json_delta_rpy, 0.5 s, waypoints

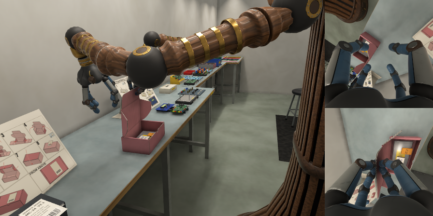R 764 -42 1070, 37 1 -93, -69 67 -27, 6, tips 0 -13 179, 12 0 179, 1 12 179, -13 -1 178. L 769 240 1086, -13 -24 -96, 13 96 -26, 84, tips 0 52 179, 52 0 179, 0 -52 179, -52 0 179. Base. Camera 179 1040 1362, 36 -88 -31, -93 -36 -4

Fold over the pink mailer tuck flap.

{"right": {"position": {"x": -19.4, "y": -1.1, "z": -11.9}, "rotation": {"roll": 1.4, "pitch": -21.7, "yaw": -0.2}, "grip": 0.00, "thumb": {"thumb_x": 0.0, "thumb_y": 8.4, "thumb_z": -4.4}, "index": {"index_x": -12.3, "index_y": -1.2, "index_z": -7.1}, "middle": {"middle_x": -1.1, "middle_y": -12.4, "middle_z": -7.2}, "ring": {"ring_x": 10.4, "ring_y": 1.2, "ring_z": -6.2}}, "left": {"position": {"x": -0.1, "y": -0.2, "z": 0.2}, "rotation": {"roll": 0.1, "pitch": 0.0, "yaw": 0.0}, "thumb": {"thumb_x": 0.0, "thumb_y": 0.1, "thumb_z": 0.0}, "index": {"index_x": 0.1, "index_y": 0.0, "index_z": -0.1}, "middle": {"middle_x": 0.0, "middle_y": -0.3, "middle_z": -0.1}, "ring": {"ring_x": -0.1, "ring_y": 0.0, "ring_z": -0.1}}, "base": {"forward": -0.3, "left": 0.2, "turn_left": 0.0}}
